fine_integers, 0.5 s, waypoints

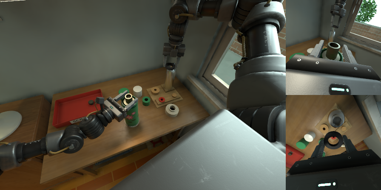R 520 -492 253, 0 1 -100, -65 -76 0, 59. L 447 -181 230, 26 -97 0, -97 -26 0, 60. Base. Camera 116 -42 659, 55 -35 -76, -54 -84 0
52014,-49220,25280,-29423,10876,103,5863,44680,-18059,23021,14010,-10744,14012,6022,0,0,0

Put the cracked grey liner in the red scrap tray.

54431,-54138,24604,-28512,13227,-43,4877,44678,-18002,23007,14008,-10741,14017,6022,11,0,-1
